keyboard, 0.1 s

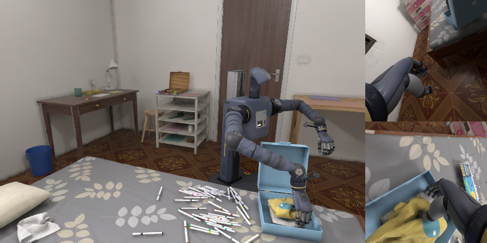R 551 722 900, -6 95 30, 19 31 -93, 51, tips 15 14 124, 21 80 125, 4 80 125, -13 80 121, -27 83 110. L 939 615 1394, -1 100 -9, 2 9 100, 34, tips 15 -23 124, 21 -71 125, 4 -72 125, -13 -72 122, -28 -74 109. Base. Camera 791, 0 28 96, 100 0 0

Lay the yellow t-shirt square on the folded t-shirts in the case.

R> f2 w1 x1 L> x1
